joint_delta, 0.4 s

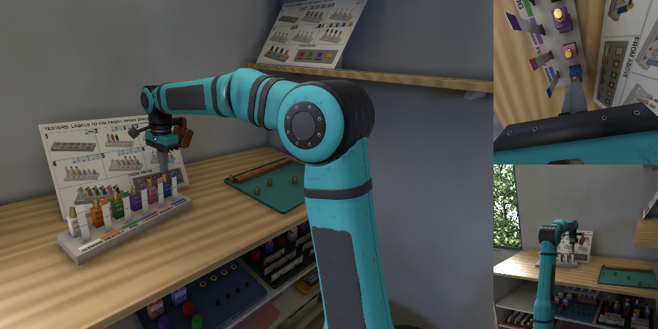R joints -24 14 85 0 80 82, 738 306 133, 0 0 -100, 84 54 0, 0. Camera -93 339 488, 86 -34 -38, -35 -94 5

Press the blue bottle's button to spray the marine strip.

R500501506500493506500
